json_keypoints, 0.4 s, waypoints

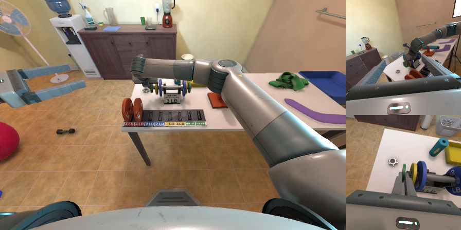R 755 139 119, 59 0 -81, 0 -100 0, 9. L 510 358 349, 72 -67 -16, -69 -72 -6, 128. Base. Camera 132 3 578, 64 -1 -77, -1 -100 0
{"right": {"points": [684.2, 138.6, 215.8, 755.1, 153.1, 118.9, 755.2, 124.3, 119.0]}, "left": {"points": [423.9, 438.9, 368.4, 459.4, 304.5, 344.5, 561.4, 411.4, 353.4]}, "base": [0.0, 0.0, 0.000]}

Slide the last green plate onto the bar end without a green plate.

{"right": {"points": [685.1, 114.2, 214.9, 756.1, 124.3, 118.2, 756.2, 104.3, 118.3]}, "left": {"points": [423.9, 438.5, 368.6, 459.4, 304.2, 344.5, 561.4, 411.1, 353.8]}, "base": [-0.1, 0.0, 0.000]}
